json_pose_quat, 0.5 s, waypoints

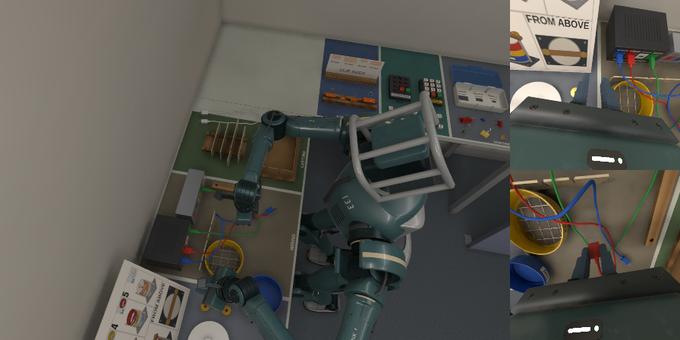R 416 59 106, 4 0 -100, 13 -99 1, 19. L 501 303 131, 63 -13 -76, -20 -98 0, 22. Base. Camera 354 507 1221, 4 -50 -87, -99 -15 4
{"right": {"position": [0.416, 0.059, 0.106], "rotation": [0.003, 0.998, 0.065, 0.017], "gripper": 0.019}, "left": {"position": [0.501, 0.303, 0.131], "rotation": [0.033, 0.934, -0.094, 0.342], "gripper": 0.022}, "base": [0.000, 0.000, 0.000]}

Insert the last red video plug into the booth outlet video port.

{"right": {"position": [0.496, 0.010, 0.097], "rotation": [0.005, 0.986, 0.014, 0.168], "gripper": 0.000}}
